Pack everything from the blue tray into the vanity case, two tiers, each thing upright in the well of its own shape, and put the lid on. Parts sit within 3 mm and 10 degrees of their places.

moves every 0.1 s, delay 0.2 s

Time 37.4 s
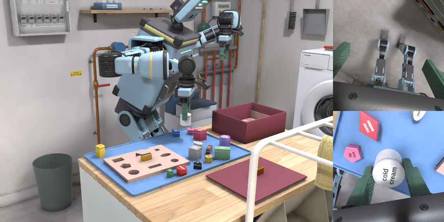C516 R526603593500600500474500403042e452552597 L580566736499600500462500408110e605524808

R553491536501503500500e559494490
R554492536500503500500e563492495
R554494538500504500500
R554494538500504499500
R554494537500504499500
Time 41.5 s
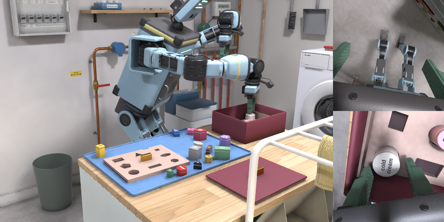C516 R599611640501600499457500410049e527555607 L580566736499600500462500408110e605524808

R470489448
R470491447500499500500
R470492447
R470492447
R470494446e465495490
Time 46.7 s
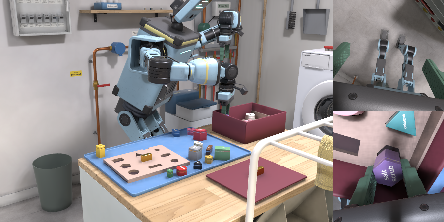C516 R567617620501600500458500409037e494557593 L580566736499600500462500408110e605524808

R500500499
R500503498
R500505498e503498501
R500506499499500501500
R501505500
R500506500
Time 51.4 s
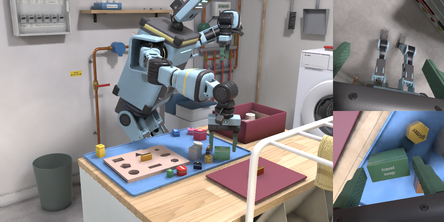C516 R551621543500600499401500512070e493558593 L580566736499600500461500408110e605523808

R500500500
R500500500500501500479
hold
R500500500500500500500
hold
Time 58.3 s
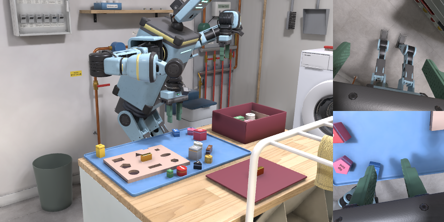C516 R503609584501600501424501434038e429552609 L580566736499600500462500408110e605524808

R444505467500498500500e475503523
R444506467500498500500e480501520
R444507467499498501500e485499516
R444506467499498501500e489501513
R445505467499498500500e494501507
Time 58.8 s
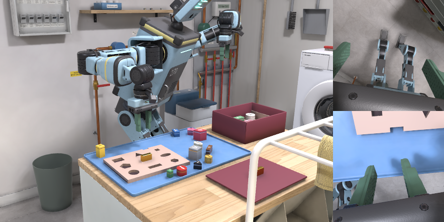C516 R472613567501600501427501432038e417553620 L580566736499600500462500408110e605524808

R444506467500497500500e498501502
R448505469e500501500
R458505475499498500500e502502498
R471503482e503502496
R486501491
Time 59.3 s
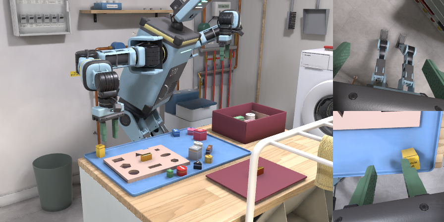C516 R444616550502600501430502429038e415553622 L580566736499600500461500408110e605524808

R497500497
R501501500500500501500
R501500500
R500502500
R498506500500499500500
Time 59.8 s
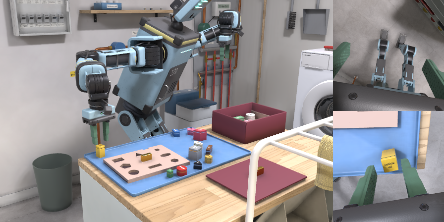C516 R440616548501600500430501428038e416554621 L580566736499600500462500408110e605523808

R498510500
R499512500500499500500
R500512500
R500511500
R500509501
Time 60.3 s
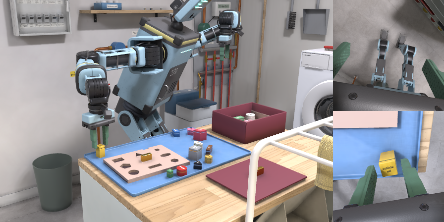C516 R439621548501600500431501427038e416554621 L580566736499600500462500408110e605523808

R500505500
hold
R500500500
R500500500500500500479
hold
hold
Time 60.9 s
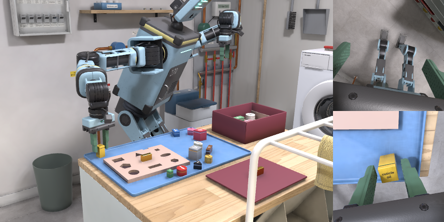C516 R439624548501600500431501427038e416555621 L580566736499600500462500408110e605523808

hold
hold
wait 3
R502483501e498498503
R507465503e497494504
R519458510500501500500e496491505
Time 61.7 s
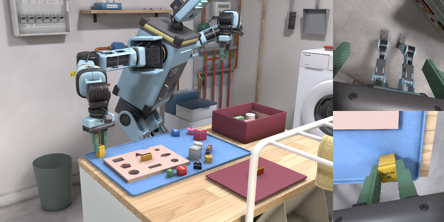C516 R439623548501600500431501427023e416554621 L580566736499600500462500408110e605524808

R533459517e498490502
R545468522500501500500e500493500
R553478525501502500500e505496494
R558486527501502500500e507498492
R560491528500502500500e511499487
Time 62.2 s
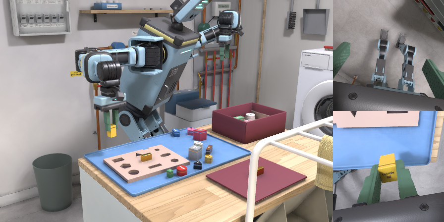C516 R455603556501600500430500429023e415551622 L580566736499600500462500408110e605524808

R560496529500502500500e515501484
R560498529501502499500e519501481
R560500529501502499500e524502478
R560498528500502499500e528500476
R559499529500502500500e534501474
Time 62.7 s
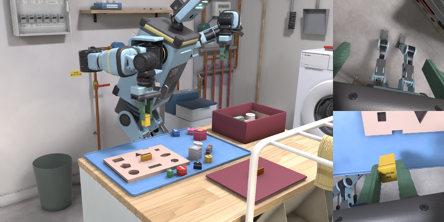C516 R487599571501600500427501431023e424551613 L580566736499600500462500408110e605524808

R559499529500502500500e538502474
R559499529501502500500
R559499529501502500500
R559499528500502499500
R559499528500502499500
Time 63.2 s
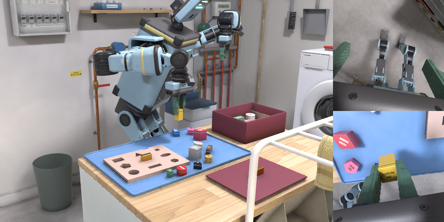C516 R520598587500600500425500434023e447551599 L580566736499600500462500408110e605524808

R559499529500502500500
R559499529500502500500
R559499528500502499500e563499496
R559499528500502499500
R559498528500502499500
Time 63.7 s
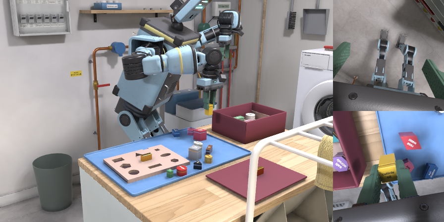C516 R552597602500600500422500437023e479553592 L580566736499600500462500408110e605524808

R559500529500502500500
R559502529500502500500
R559504528500502499500
R558510528500502499500
R555516527499502499500e552502529
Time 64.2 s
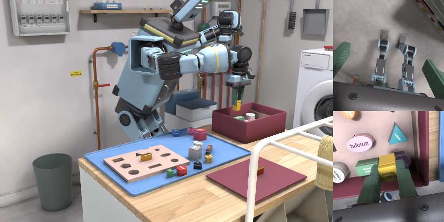C516 R584597618500600500420500440023e513553599 L580566736499600500462500408110e605524808

R547526522
R537533516500501499500
R521536509
R508531503
R501519499
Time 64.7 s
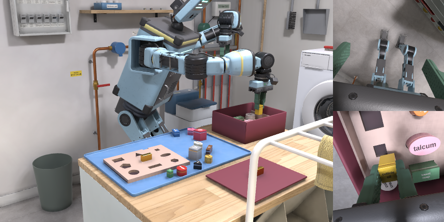C516 R609609630500600499418499443023e534558613 L580566736499600500462500408110e605524808

hold
hold
hold
hold
R500503499
R500505500
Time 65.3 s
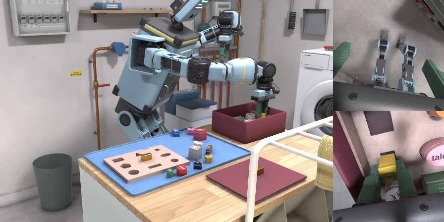C516 R610616630501600499418500443023e534561613 L580566736499600500462500408110e605524808

R499506500
R500506500
R500506500
R500505500
R500505500
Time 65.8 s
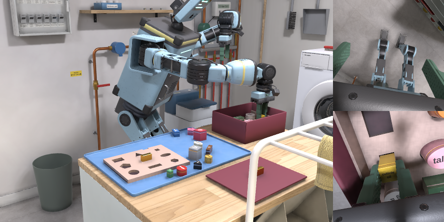C516 R610619630501600499418500443023e534562613 L580566736499600500462500408110e605524808

R500505500
R500505500
hold
hold
R500500500500500500510
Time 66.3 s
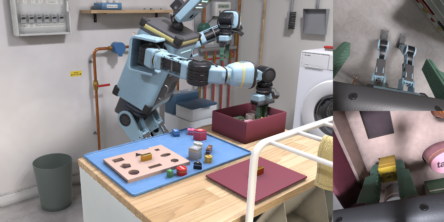C516 R610621630501600499418500443023e534563614 L580566736499600500462500408110e605524808

R500500500500500500507
hold
hold
R500499500
R500487500
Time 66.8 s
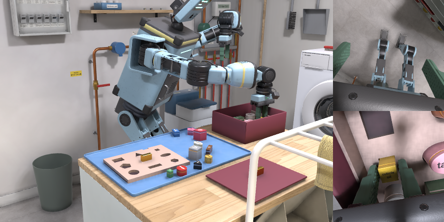C516 R610621630501600499418500443030e534563614 L580566736499600500462500408110e605524808

R498473499
R490469494500499500500
R478474489500497500505
R464480481500495500500
R452486475500493500504
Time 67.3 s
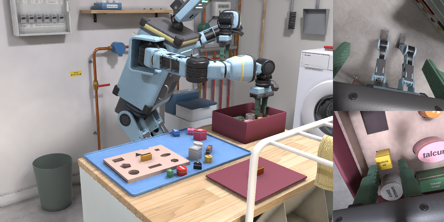C516 R605610628501600499419500441035e530558609 L580566736499600500462500408110e605524808

R446490472500493501500
R445492471500492501505
R446492471500492501500
R445492471500492501500e443493484
R444494471501492501500e440493488
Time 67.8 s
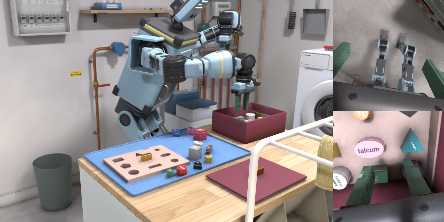C516 R578604613501600499428500431044e502556595 L580566736499600500462500408110e605524808

R445496472501493500500
R445499472500493500500
R446504472500492501500
R452512475500493501500
R461520479500495501500
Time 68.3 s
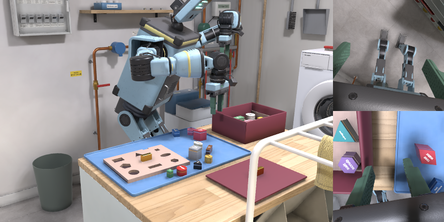C516 R548603598501600500439500421044e470554593 L580566736499600500462500408110e605524808

R475526487500497500500
R488527493500498500500
R496518498
R499507500
hold
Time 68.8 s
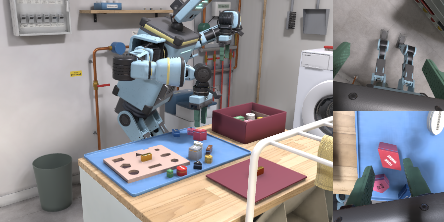C516 R536615592501600500443500417044e458554595 L580566736499600500462500408110e605524808

hold
R498505500500502500500
R497509500
R497511500500502500500
R499512500
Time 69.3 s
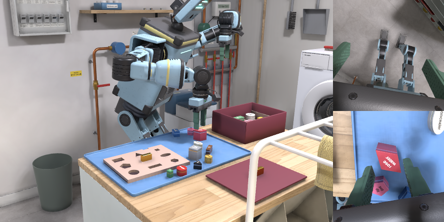C516 R535617592501600500442500419044e458554595 L580566736499600500462500408110e605524808

R500512500
R500511500
hold
R500502500
hold
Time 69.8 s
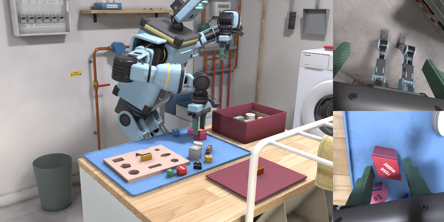C516 R535623592500600500441500419044e458555595 L580566736499600500462500408110e605524808

R500500500500500500479
hold
hold
hold
hold
hold
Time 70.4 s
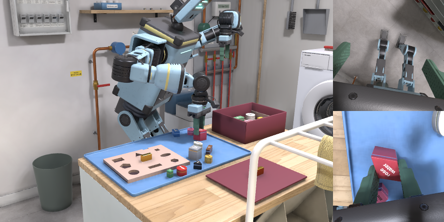C516 R535623592500600500441500419029e458555595 L580566736499600500462500408110e605524808

R503485500500499500500
R508468500500497500500
R520459501500492500500
R534459502500487500500
R545464502500482500500e546495493
R552470502500480500500
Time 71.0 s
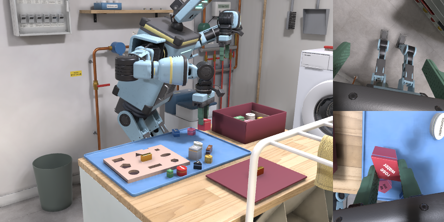C516 R543607592501600500451500413029e465554593 L580566736499600500462500408110e605524808

R555474502500479500500
R555478502500478500500
R552483502499480500500
R546492502499482500500
R535508502500486499500
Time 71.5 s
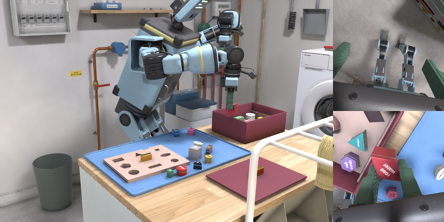C516 R572593593500600500488500401029e495552594 L580566736499600500462500408110e605523808

R523523501500491499500
R512540500
R504550499500498500500e501515501
R500545499
R500531500
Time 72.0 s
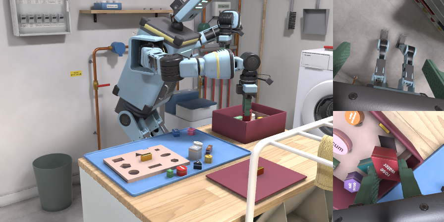C516 R583608593500600500503500400029e506557597 L580566736499600500461500408110e605524808

R500516500
hold
hold
hold
R500501500
R500503500499501500500
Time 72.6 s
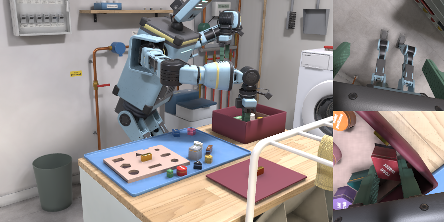C516 R583616593500600500504500400029e506560597 L580566736499600500462500408110e605524808

R500505501
R500506501
R500506500
R500506500
R500506500
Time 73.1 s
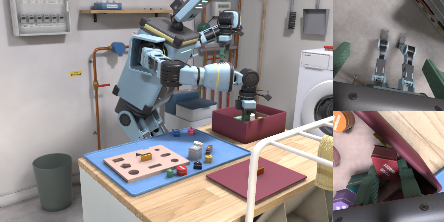C516 R583619593500600499503499400029e506561597 L580566736499600500462500408110e605524808

R500506500
R500505500
R500503500
hold
hold
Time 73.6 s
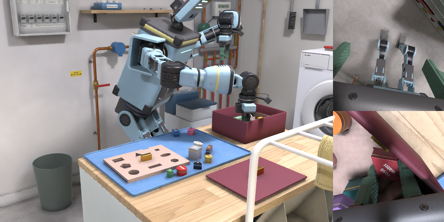C516 R583621593500600499503499400029e506562597 L580566736499600500462500408110e605524808

R500500500500500500510
R500500500500500500507
hold
hold
R500493500
R500478500
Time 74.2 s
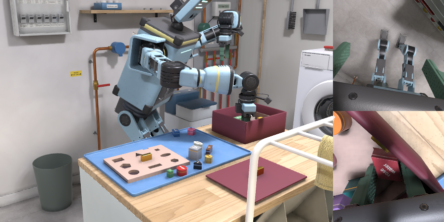C516 R583621593500600499503499400036e506562597 L580566736499600500462500408110e605524808

R500462499
R499452499500499500500
R495455496500498500500
R490468492500495500500
R482485484500492500504
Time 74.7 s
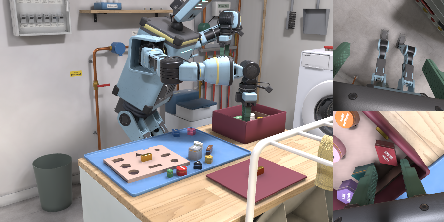C516 R583604593501600499504499400036e505555596 L580566736499600500462500408110e605523808

R472500475500487500500
R464510468500484500504
R459514463500481500500
R457514461500480500506
R455514461500480500500
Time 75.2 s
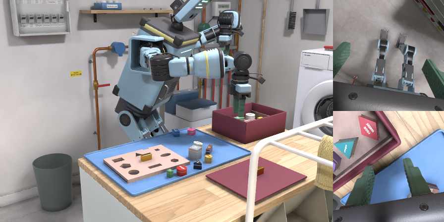C516 R569601581501600499525499403044e490555593 L580566736499600500462500408110e605524808

R455515461500479500500
R456515461500479501500
R456514461500480501500
R456514461500480500500
R460513465500481500500
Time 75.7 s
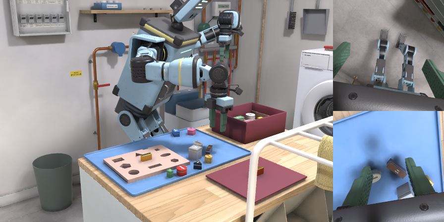C516 R545609560501600499560499420050e473556592 L580566736499600500462500408110e605524808

R468511472500484500500
R479507481500489500500
R490503491
hold
hold
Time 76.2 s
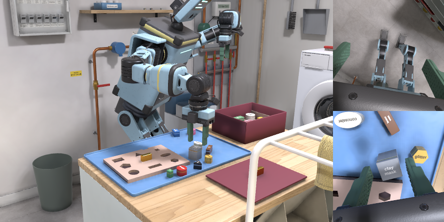C516 R528615545501600500580499439050e467556593 L580566736499600500462500408110e605524808

hold
hold
R499505498500498500500
R498510497500497500500
R498512498500498500500
R499512499
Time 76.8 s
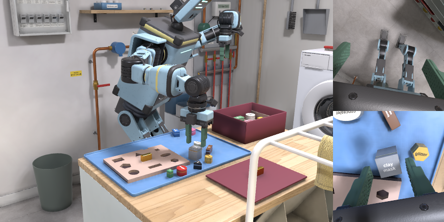C516 R527617544501600500581499441050e467556593 L580566736499600500462500408110e605524808

R500511500
R500510500
R500507500
hold
hold
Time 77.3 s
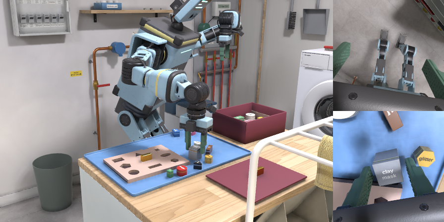C516 R527623544501600500581499442050e468558593 L580566736499600500462500408110e605524808

R500499500500500500479
hold
hold
hold
hold
hold
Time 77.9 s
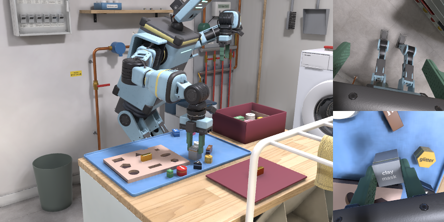C516 R527623544501600500581499442035e468558593 L580566736499600500462500408110e605524808

R502483502500499500500
R507466506500497500500e498491500
R519459515500493500500e504489499
R531461525500488500500
R541468533500484501500
R547476537500482500500
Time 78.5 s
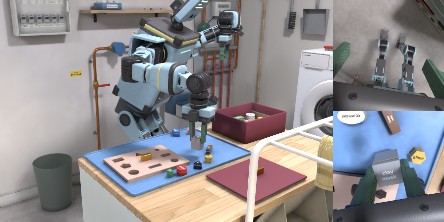C516 R532609548501600500586499448035e469554593 L580566736499600500462500408110e605524808

R551484540500481500500
R551488541500480500500
R551491541500480500500
R551493541500481500500e543496504
R552494541500481500500
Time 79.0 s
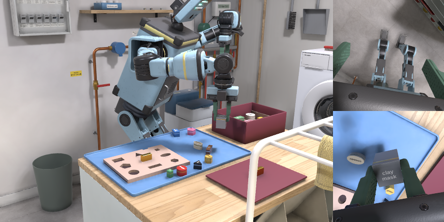C516 R559598569501600499598499481035e487553592 L580566736499600500462500408110e605524808

R552494541501480500500
R551494542501480499500
R551495542500480499500
R552498541499480500500
R552503541500480500500
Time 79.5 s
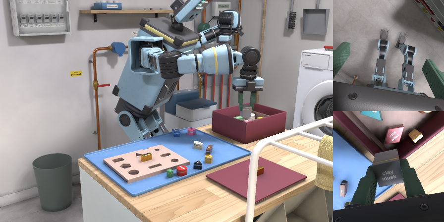C516 R587594591501600500598499518035e513552599 L580566736499600500462500408110e605524808

R550511540500481500500
R546519537500482499500
R538531531500486499500
R528541522500490499500
R515541511500494499500
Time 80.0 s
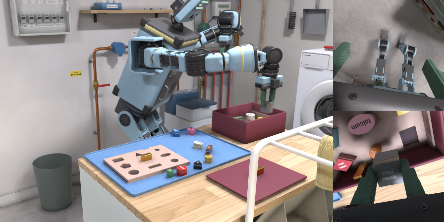C516 R613600613501600499586500551035e538554616 L580566736499600500462500408110e605524808

R505533503
R500519500
hold
R500500499
hold
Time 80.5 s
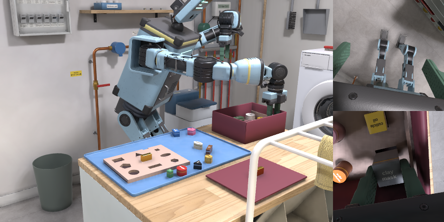C516 R619616617501600499582499557035e541561620 L580566736499600500461500408110e605524808

hold
hold
R499502500499500500500
R499505500
R500506499
R500505499
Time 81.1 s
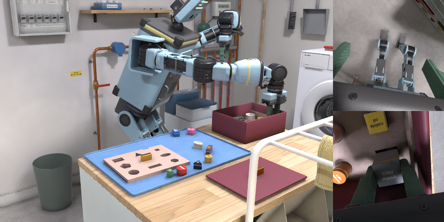C516 R619617617501600498582500557035e541561620 L580566736499600500462500408110e605524808

R500506500
R500506500
R500506500
R500506500
R500505500
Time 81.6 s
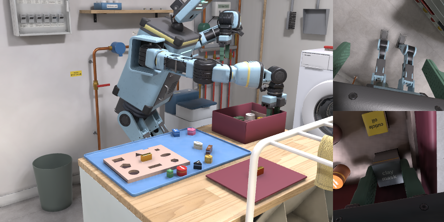C516 R619620617501600498582500557035e541563620 L580566736499600500462500408110e605524808

hold
hold
R500500500500500500510
R500500500500500500507
hold
hold
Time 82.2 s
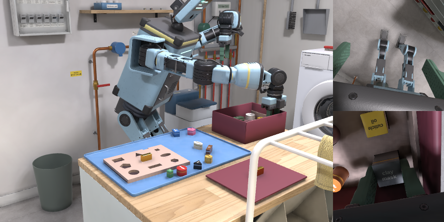C516 R619621617501600498582500557042e541563620 L580566736499600500462500408110e605524808

R500497500
R499482500
R497465498500502500500
R492455495500508500500
R485455491500515501500
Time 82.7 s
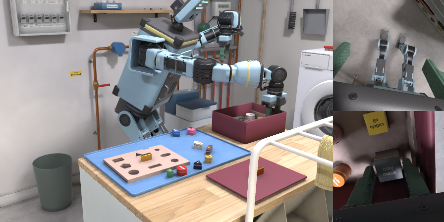C516 R618613616501600498583500556042e540559619 L580566736499600500462500408110e605524808

R476465485500524501500
R470478481500530500500
R465491478500534500500e467495474
R464499477500536500500
R463503477501537500500
